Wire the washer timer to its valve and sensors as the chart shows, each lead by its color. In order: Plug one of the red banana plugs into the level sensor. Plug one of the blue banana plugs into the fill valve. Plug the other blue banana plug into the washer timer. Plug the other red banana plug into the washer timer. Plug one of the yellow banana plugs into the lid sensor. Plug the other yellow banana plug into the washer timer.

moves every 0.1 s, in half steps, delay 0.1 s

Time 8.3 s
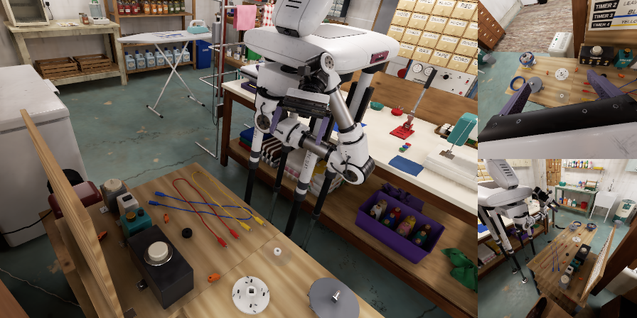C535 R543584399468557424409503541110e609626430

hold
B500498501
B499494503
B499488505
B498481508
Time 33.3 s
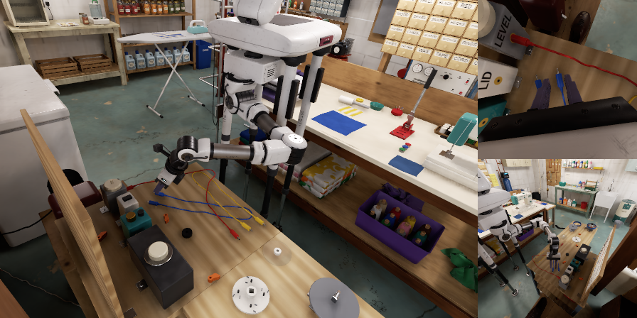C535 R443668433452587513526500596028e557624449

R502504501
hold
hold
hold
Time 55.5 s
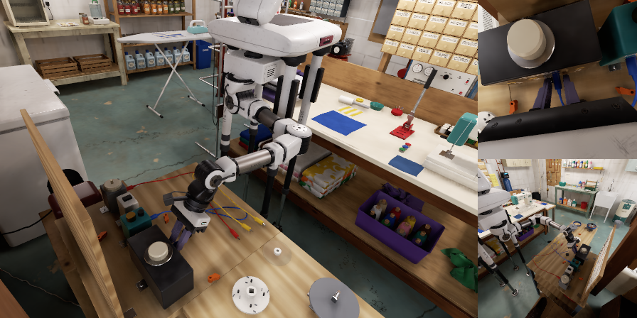C535 R470664371464586465432501573028e560614450

hold
hold
R508486507
R520470516500498500500
R534456528500490500500
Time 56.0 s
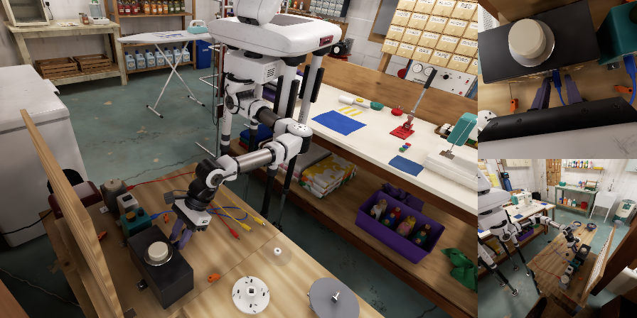C535 R471662372464586465432501573029e560614450

R541454532500480500500
R540462530500470500500
R534476523502464501500
R529486519502462501500
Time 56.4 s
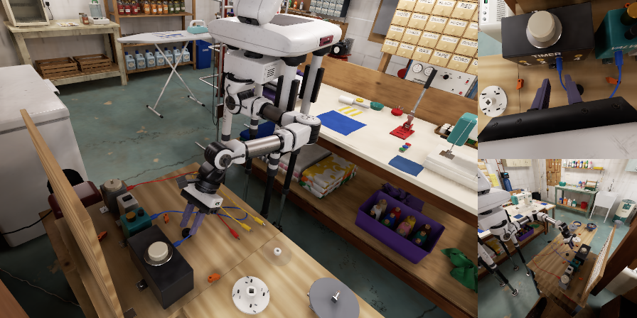C535 R479654378470586459421501561029e568607456

R528488517500464500500
R530490517500464500500
R530494517500462500500
R530496516500462500500
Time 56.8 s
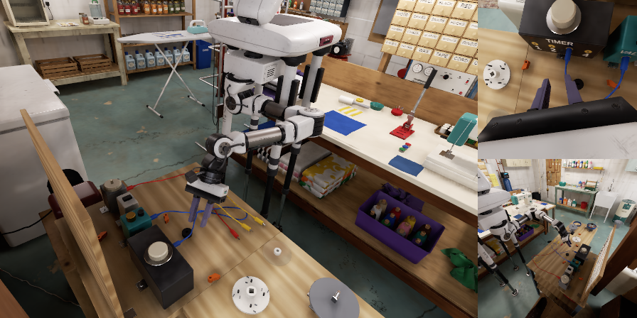C535 R485651382481586453407500537029e571602459

R530498516500462500500
R532500516500464500500
R530502516500464500500
R531506514501462498500
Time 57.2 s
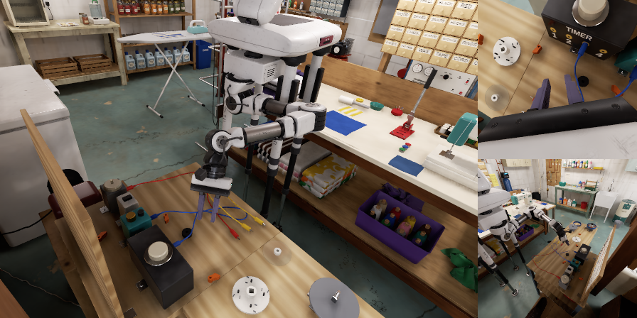C535 R492651385494586449401500511029e572598461

R531508514501462498500
R531510514500464500500
R531512514500464500500
R529516513500462500500
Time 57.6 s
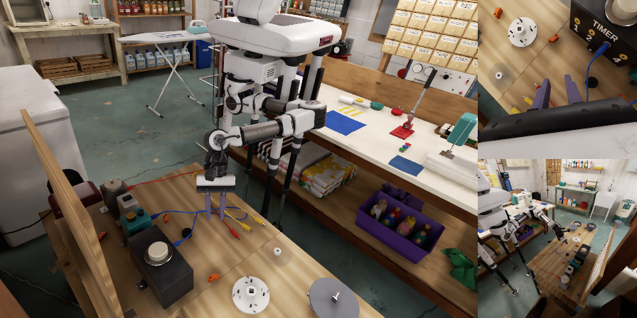C535 R498653388508586449401500484029e572596461

R526518512500462500500
R526520512500462500500
R526522510500462500500
R527526508500464500500
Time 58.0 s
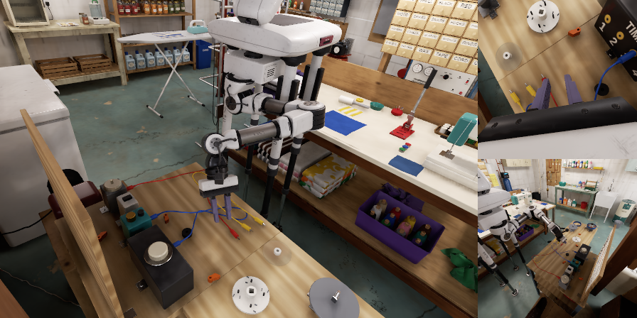C535 R504656391521586453409500458029e570596460

R527530508501464498500
R529538509501468498500
R529546509500474500500
R525542507502486501500
